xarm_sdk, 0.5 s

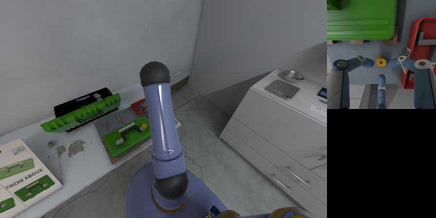R 472 -261 56, 1 0 -100, 79 -61 0, 37, tips 0 -27 133, 23 13 132, -23 14 132. Base. Camera -2 96 724, 49 -47 -73, -69 -72 0
arm.set_servo_cartesian([471.6, -261.1, 56.3, 179.8, -0.4, 52.1])
arm.set_gripper_position(222)
arm.move_thumb(0.0, -26.6, 132.9)
arm.move_index(22.8, 12.9, 132.3)
arm.move_middle(-23.1, 13.8, 132.2)
base.move(0.0, 0.0, 0.0)

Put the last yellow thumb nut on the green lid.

arm.set_servo_cartesian([470.5, -261.1, 30.5, 179.7, -0.4, 51.9])
arm.set_gripper_position(223)
arm.move_index(23.0, 12.9, 132.4)
arm.move_middle(-23.8, 14.4, 132.5)
